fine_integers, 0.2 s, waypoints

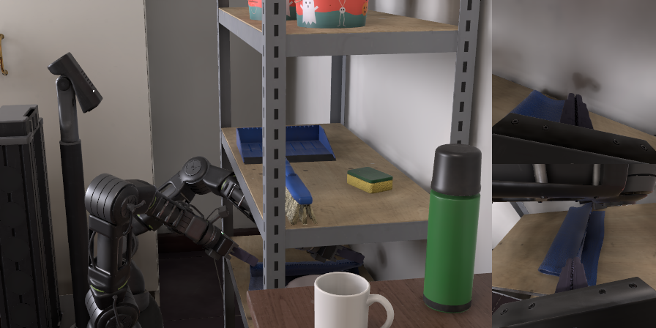R 432 43 551, 76 23 -61, 29 -96 0, 2. L 730 16 550, 88 17 -45, 19 -98 0, 3. Camera 186 -1689 1334, 13 95 -28, 99 -14 -1
43220,4315,55129,-26744,-4041,-13247,213,72987,1561,55019,-25869,-2437,-15844,260

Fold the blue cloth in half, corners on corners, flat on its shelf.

43191,4116,54871,-26903,-3802,-13102,360,72959,1250,54821,-25926,-2390,-15837,371
